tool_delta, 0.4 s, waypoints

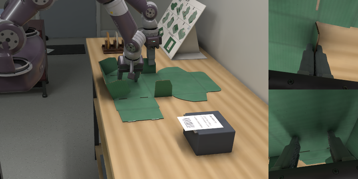R -12 551 1253, -11 87 48, -98 0 -22, 59. L 88 514 1361, 7 100 2, -22 0 98, 7. Base. Camera 571, 1 43 90, 100 -3 0

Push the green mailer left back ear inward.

R503500505500501500501 L510500493500500500499 B500500500
